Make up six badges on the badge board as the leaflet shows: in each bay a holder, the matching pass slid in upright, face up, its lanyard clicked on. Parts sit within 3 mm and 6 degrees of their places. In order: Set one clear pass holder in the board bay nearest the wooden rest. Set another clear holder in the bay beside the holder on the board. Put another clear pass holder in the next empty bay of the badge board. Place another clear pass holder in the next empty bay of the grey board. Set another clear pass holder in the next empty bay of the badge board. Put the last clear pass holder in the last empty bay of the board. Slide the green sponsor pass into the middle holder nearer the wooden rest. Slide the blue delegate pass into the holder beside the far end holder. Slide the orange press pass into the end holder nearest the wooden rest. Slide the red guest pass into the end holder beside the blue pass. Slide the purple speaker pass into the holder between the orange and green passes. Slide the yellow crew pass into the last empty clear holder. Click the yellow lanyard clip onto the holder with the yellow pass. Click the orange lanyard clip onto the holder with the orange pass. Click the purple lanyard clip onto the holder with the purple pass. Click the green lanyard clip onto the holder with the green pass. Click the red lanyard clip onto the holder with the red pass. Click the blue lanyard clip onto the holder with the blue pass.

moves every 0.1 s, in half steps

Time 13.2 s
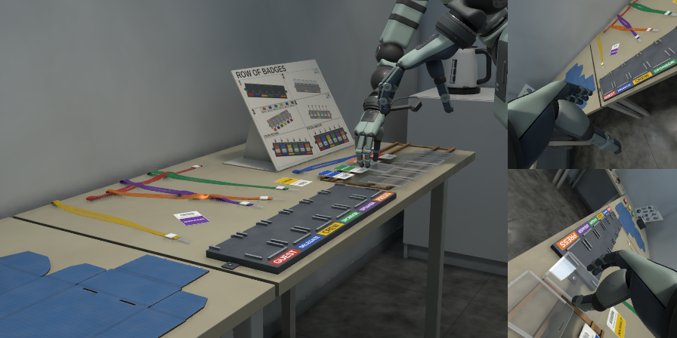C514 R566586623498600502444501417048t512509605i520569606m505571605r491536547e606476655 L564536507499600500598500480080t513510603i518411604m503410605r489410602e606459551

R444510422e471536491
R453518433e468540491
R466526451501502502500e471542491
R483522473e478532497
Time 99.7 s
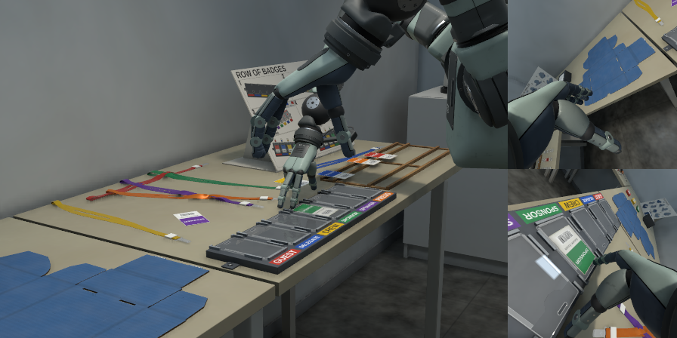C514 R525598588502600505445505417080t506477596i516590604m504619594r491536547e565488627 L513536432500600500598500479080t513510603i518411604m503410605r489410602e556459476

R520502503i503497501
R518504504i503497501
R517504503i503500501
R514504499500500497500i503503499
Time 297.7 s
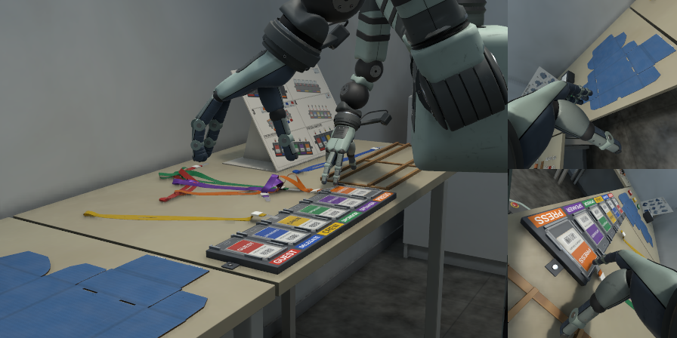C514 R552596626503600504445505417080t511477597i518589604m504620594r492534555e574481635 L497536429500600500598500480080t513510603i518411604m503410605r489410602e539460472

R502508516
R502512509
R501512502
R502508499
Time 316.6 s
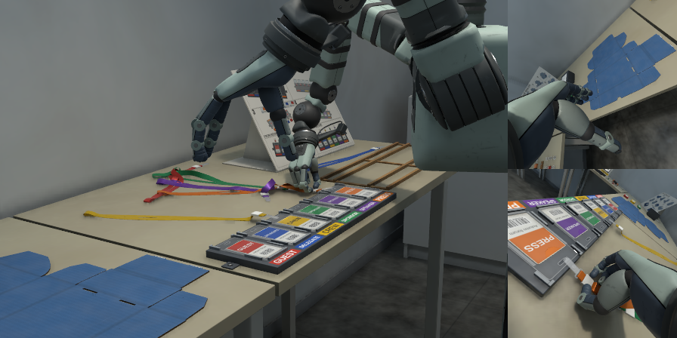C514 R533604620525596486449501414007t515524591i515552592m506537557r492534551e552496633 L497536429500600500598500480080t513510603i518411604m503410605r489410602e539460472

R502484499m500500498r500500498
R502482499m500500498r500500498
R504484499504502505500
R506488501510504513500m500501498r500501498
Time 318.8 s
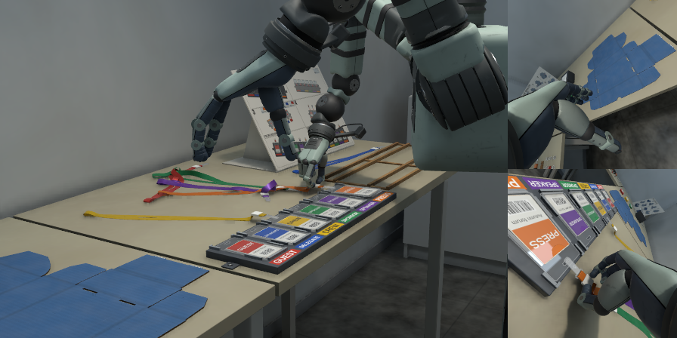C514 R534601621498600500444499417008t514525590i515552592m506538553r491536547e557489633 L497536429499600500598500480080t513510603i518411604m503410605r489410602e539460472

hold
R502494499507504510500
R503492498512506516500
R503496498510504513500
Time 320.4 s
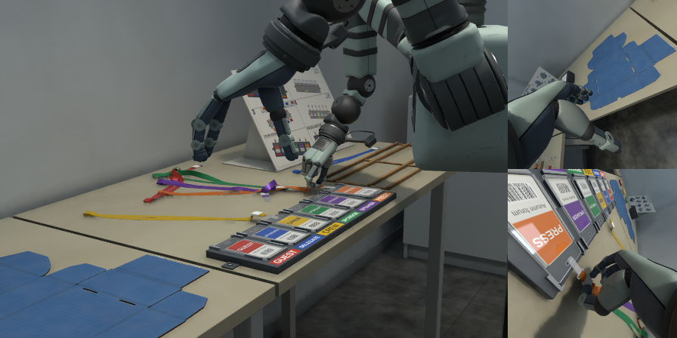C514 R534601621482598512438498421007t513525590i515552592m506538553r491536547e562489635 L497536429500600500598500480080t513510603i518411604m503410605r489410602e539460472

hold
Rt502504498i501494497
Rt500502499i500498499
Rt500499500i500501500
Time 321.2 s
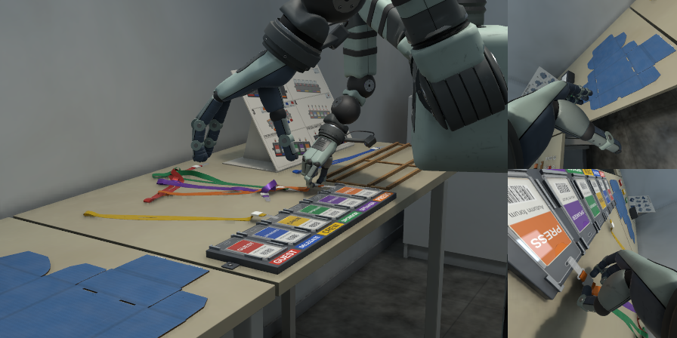C514 R534601621482598512438498421010t513522590i515553592m506538553r491536547e562489635 L497536429500600500598500480080t513510603i518411604m503410605r489410602e539460472

Rt500495500i499507500m500499505r500498505
Rt500497500i499505500m500499506r501498505
Rm500500505r501499505
Rm500500504
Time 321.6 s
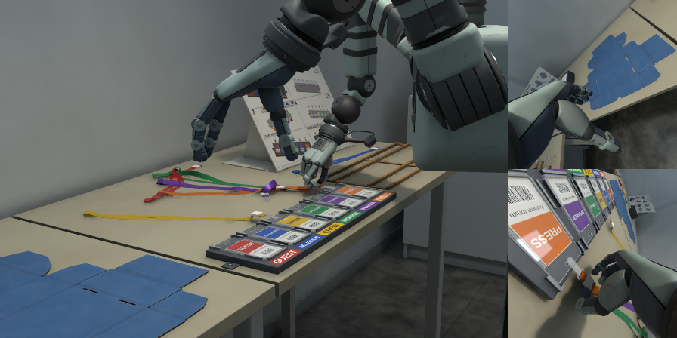C514 R534601621482598512438498421016t513519590i514559592m506537560r492534553e562489635 L497536429499600500598500480080t513510603i518411604m503410605r489410602e539460472

R503496500t501501500m500500503r500500503
R504490502
R504482502
R503478500
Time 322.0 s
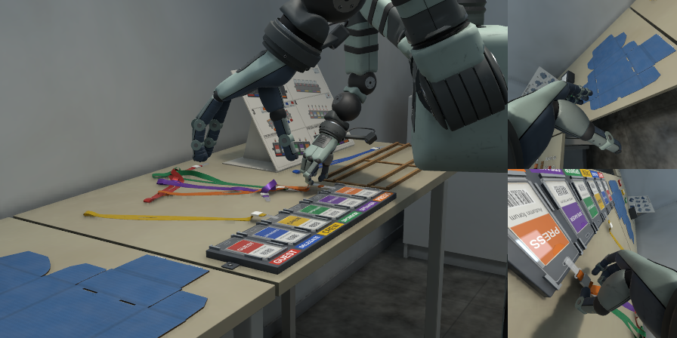C514 R534598621482598512438498421016t514520590i514559592m506537562r492534555e562487634 L497536429500600500598500480080t513510603i518411604m503410605r489410602e539460472

R502484499
hold
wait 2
R508500497498498497500t500503500i500496500
R514500492496496491500t501505500i501495500
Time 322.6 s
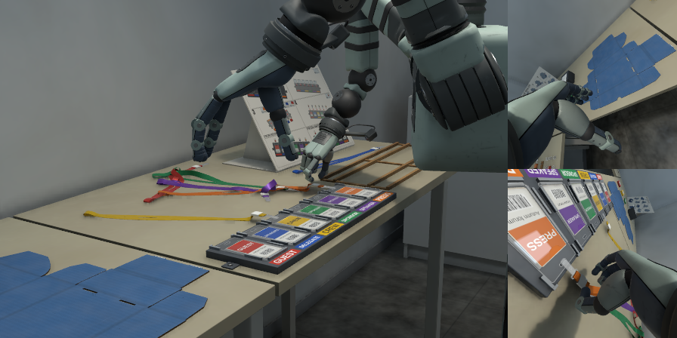C514 R535597621482598511439498421015t514520590i514559592m506537562r492534555e563485633 L497536429500600500598500480080t513510603i518411604m503410605r489410602e539460472

R517498490494496489500i501495500
R514498489494496489500t500503500i501495500
R514500489493496490500i501495500
R516502491493496490500t500501500i501495500
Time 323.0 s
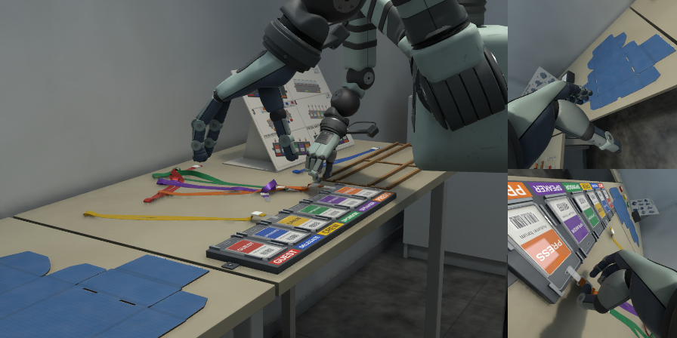C514 R538597619490599506441499419007t515525590i515552592m506537562r492534555e561484632 L497536429500600500598500480080t513510603i518411604m503410605r489410602e539460472

R516502491494496489500t500502500i500495500
R517500490494496489500t500503500i500495500
R516500491493496490500t500504500i500495500
R516500491494496492500i501495499
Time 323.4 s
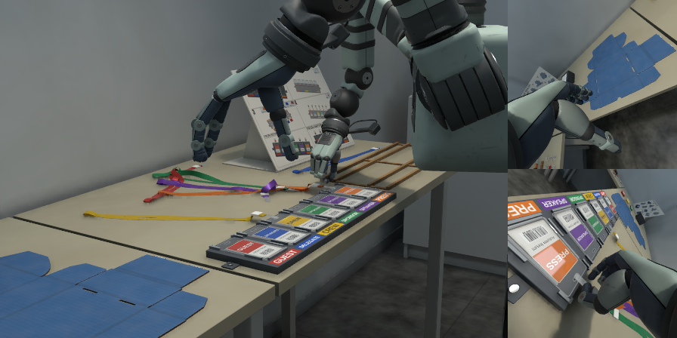C514 R541598617497600501443500418001t515527591i515546592m506537562r492534555e560485631 L497536429500600500598500480080t513510603i518411604m503410605r489410602e539460472

R514504492496498495500t500504500i501496499
R511506492t500504500
R508510494t500504500
R505514496t500504500
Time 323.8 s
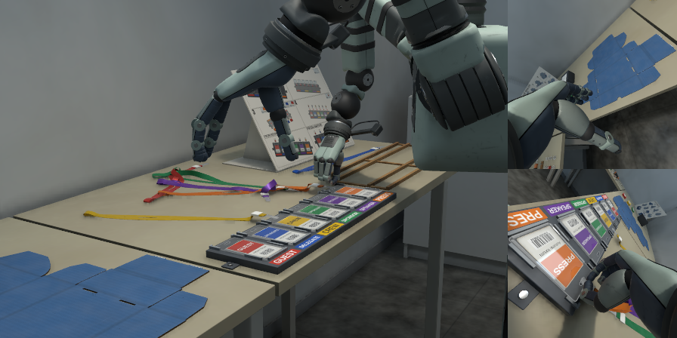C514 R543599615500600500444500417000t515531591i516543591m506537562r492534555e559486631 L497536429499600500598500480080t513510603i518411604m503410605r489410602e539460472

R503518500t500505500
R503522500t500503499
R503526500t501506497i501494497m500500499r500500499
R501530502t502514491i502486491m500500497r500500498
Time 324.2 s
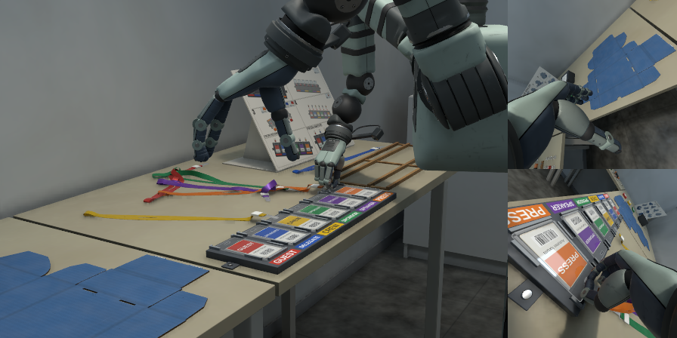C514 R543601615499600500444499417000t515533589i517543589m506537562r492534555e558488633 L497536429499600500598501480080t513510603i518411604m503410605r489410602e539460472

R503528500t504522486i504481486
Rm500500497r500500498
R500500503500500500500m500500497r500500498
Rr500500498
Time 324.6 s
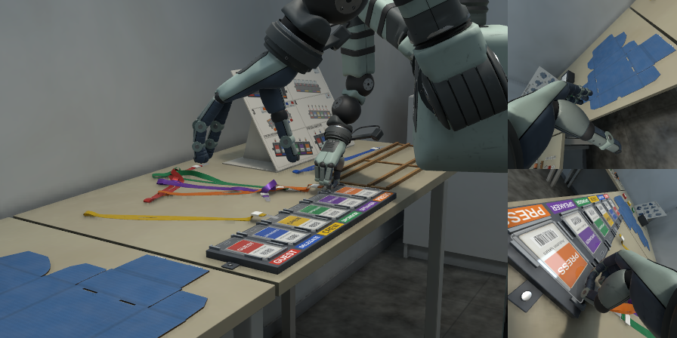C514 R543601615499600499444499417000t514534589i517541590m506537558r492534553e558488633 L497537429499600500598500480080t513510603i518411604m503410605r489410602e539460472

Rt504521486i504482485m500500497r500500498
Rt505522484i505481483r500500498
Rm500500498r500500498
R503504500m500500498r500500498
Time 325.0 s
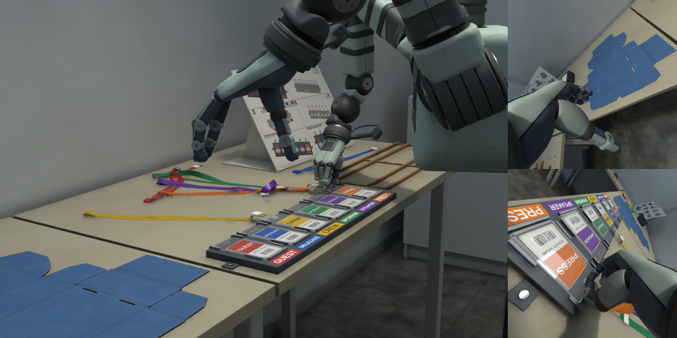C514 R543601615499600499444499417000t514534589i517541590m506537555r492534550e558488633 L497536429499600500598500480080t513510603i518411604m503410605r489410602e539460472

R503502500r500501498
R503500500t505521484i505482483m500501498r500501498
R503498500
Rt504519486i504484485
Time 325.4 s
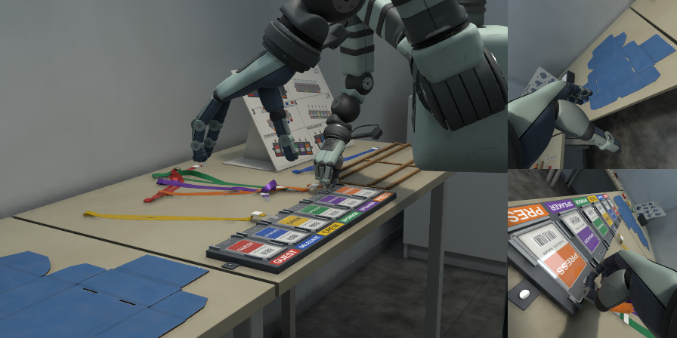C514 R543601615499600499444499417000t514534590i516541591m506538553r492535548e559488632 L497536429500600500598500480080t513510603i518411604m503410605r489410602e539460472

R504494499502500499500t502508494i502495494m500500502r500499503
R503488498t501493500i499511500m500499507r500499506
R500478500502498499500t500486501i498517501m500499506r500499507
R489474508
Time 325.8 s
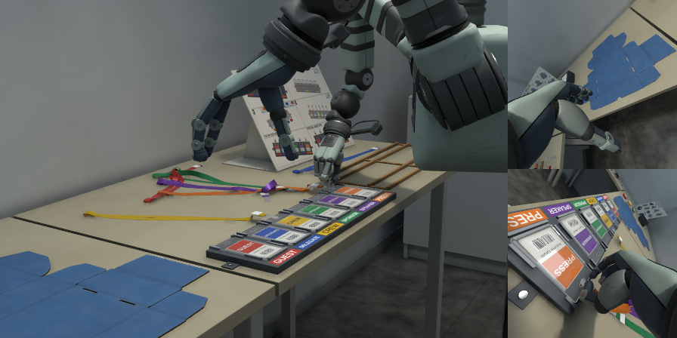C514 R543598615500600500445500417005t514527590i515553591m506537559r492534554e559485631 L497536429499600500598500480080t513510603i518411604m503410605r489410602e539460472

R471478519t500490502m500500502
R459484528t500496500m500500504
R454492532t500498500
R462496526
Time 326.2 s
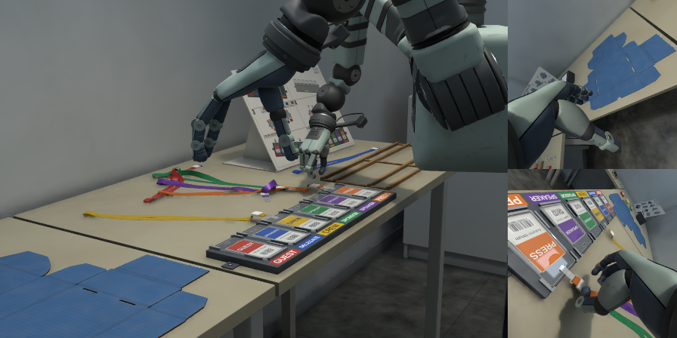C514 R534595621500600500445500417015t514520590i514559592m506537562r492534555e559483629 L497536429500600500598500480080t513510603i518411604m503410605r489410602e539460472

R482498513
R497498502
hold
hold
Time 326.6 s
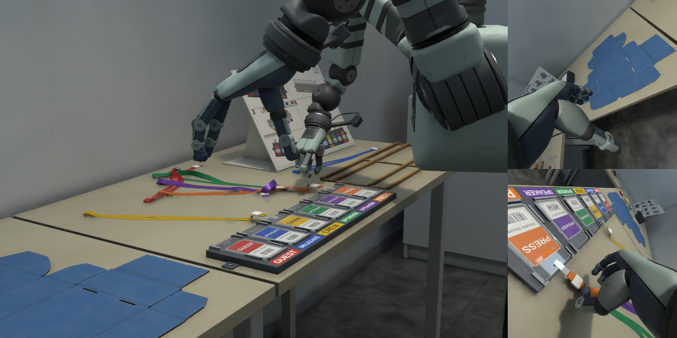C514 R533595622500600500445500417015t514520590i514559592m506537563r492534555e558484629 L497536429499600500598500480080t513510603i518411604m503410605r489410602e539460472

R491498494500508500500
R483496490500518500500
R480496487501528502500
R480496487501534502500
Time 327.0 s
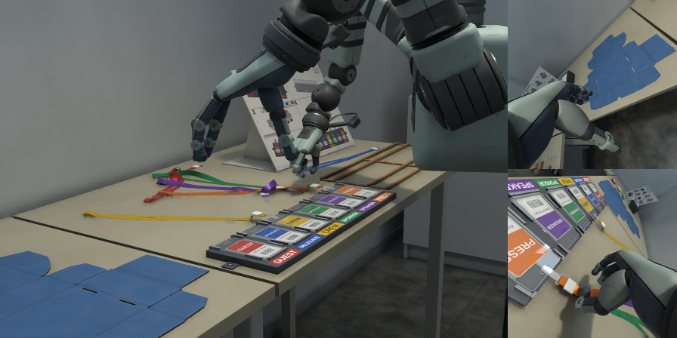C514 R529595620500600500433500426015t514520590i514559592m506537563r492534555e559483629 L497536429500600500598500480080t513510603i518411604m503410605r489410602e539460472

R484498489500536500500
R486498491500536500500
R484498489500536500500
R486498491500536500500
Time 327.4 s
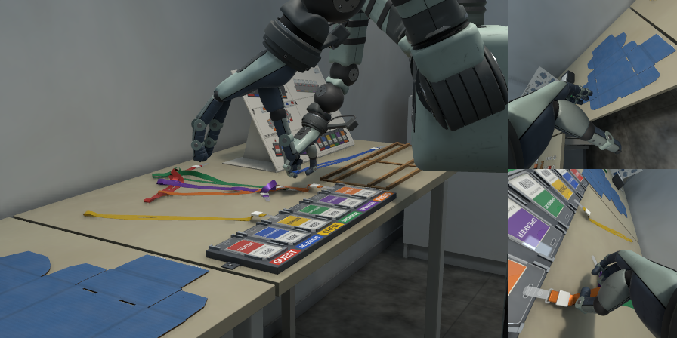C514 R525594618500600500416500446015t514520590i514559592m506537563r492534555e559481628 L497536429499600500598500480080t513510603i518411604m503410605r489410602e539460472

R488498491500536500500
R487498490501536502500
R486500491501536502500
R487500492500534500500
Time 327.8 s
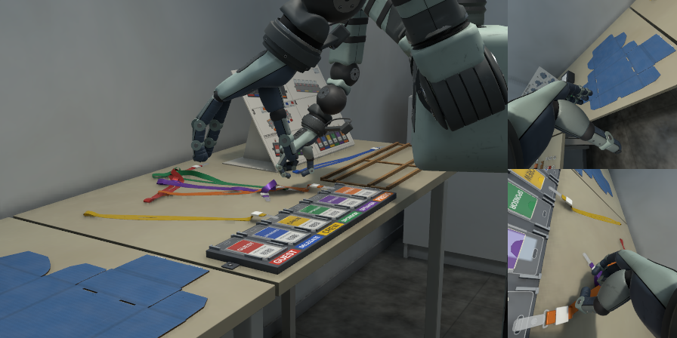C514 R522594616500600500405500470015t514520590i514559592m506537563r492534555e558480626 L497536429499600500598500480080t513510603i518411604m503410605r489410602e539460472

R488500491500536500500
R488498491500536500500
R488498491500536500500
R487498492500536500500
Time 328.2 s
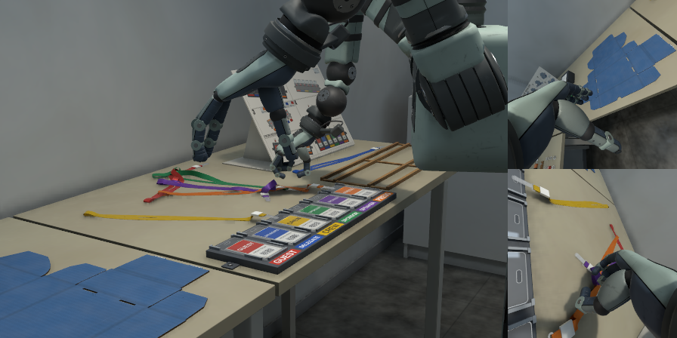C514 R519594614500600500400500496015t514520590i514559592m506537563r492534555e554479621 L497536429500600500598500480080t513510603i518411604m503410605r489410602e539460472

R487500492502536499500
R490500493502536499500
R490500493500536500500
R487500492501536502500
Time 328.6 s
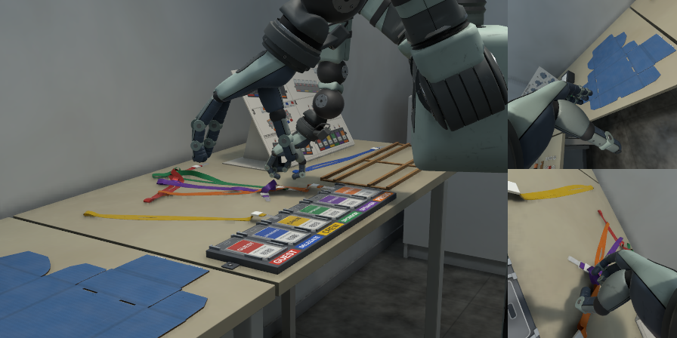C514 R516594613501600500403501523015t514520590i514559592m506537563r492534555e547478610 L497536429500600500598500480080t513510603i518411604m503410605r489410602e539460472

R487502492501536502500
R487502492500536500500
R487502492500536500500
R487502492500538500500
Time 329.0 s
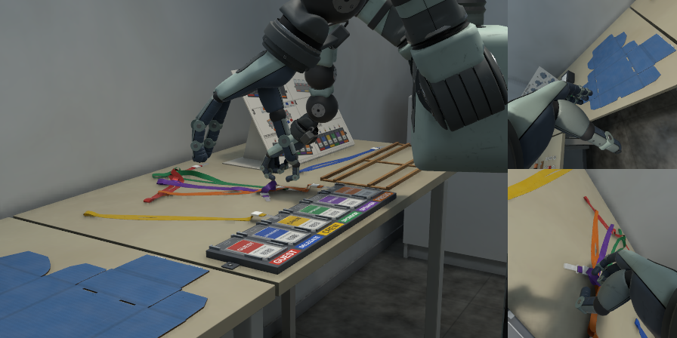C514 R513595611501600500412500547015t514520590i514559592m506537563r492534555e538478591 L497536429500600500598500480080t513510603i518411604m503410605r489410602e539460472

R486506491500538500500e477516422
R484508492501536502500e483516450
R485514494501528502500e485518479
R488518494500520500500e485520496
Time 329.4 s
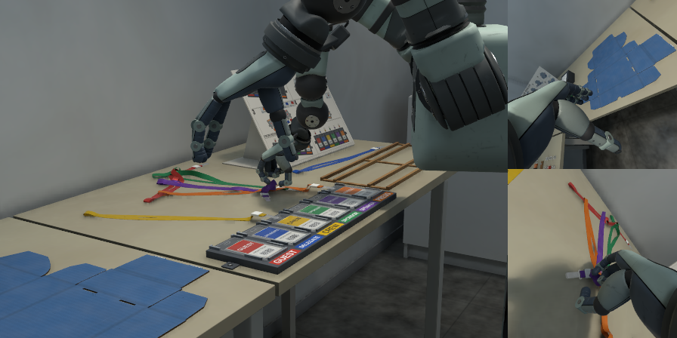C514 R510598609500600500425500566015t514520590i514559592m506537563r492534555e535482579 L497536429500600500598500480080t513510603i518411604m503410605r489410602e539459472

R493514498e490514503
Re497508502
hold
hold
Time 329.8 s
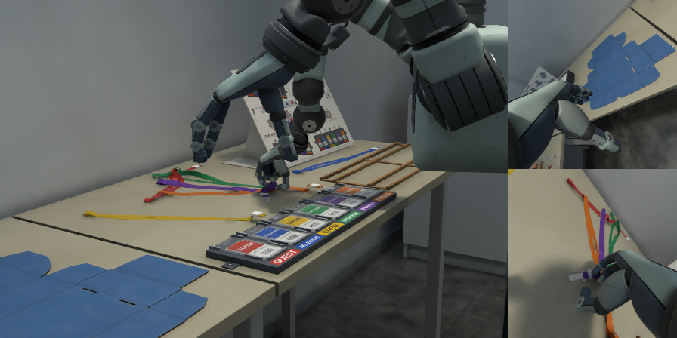C514 R509599608500600500426500568015t514520590i514559592m506537563r492534555e534483580 L497536429500600500598500480080t513510603i518411604m503410605r489410602e539460472

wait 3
R501500502
hold
hold
R501500504500492500500
